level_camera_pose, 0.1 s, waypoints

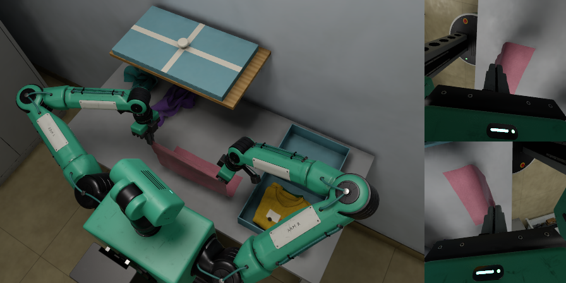R -61 1232 565, -36 93 0, -48 -19 -86, 2. L -335 1234 731, -1 98 -21, 51 18 84, 2. Base. Camera 1452, -7 86 50, 100 8 0
R485808391464593500452481414002 L416809433499598479551518584002 B500500500

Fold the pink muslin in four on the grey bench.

R483812388466594503451485414000 L414813430499598478551519584000
